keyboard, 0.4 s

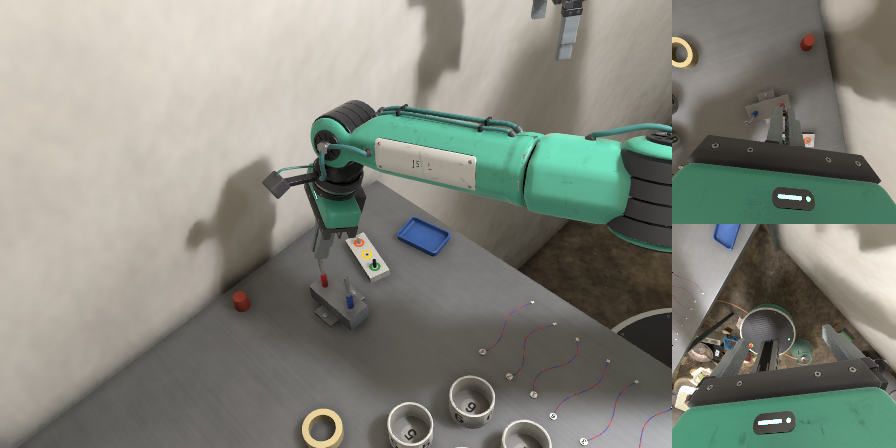R 268 519 839, 0 100 0, -7 0 100, 110. L -102 695 591, -29 95 -8, -28 0 96, 5. Camera 818, -8 73 67, 99 11 0

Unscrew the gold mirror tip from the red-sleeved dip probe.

L> w1 q15 x5
